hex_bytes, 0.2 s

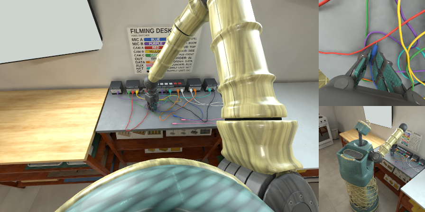R -49 679 580, 0 100 0, 66 0 75, 18. Base. Head -24 49. Camera 702, 0 75 66, 100 0 0

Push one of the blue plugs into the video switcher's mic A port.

8048078018068047FBEB6800800800800800
